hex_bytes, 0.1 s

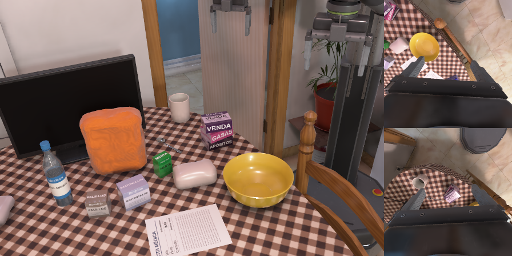R 109 405 1228, 0 100 0, 91 0 -42, 110. L 314 364 789, 0 100 0, 91 0 -42, 110. Camera 761, -4 55 84, 100 6 0

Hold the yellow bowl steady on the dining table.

7FC7FE8017FF8018000008008008027FF801801000
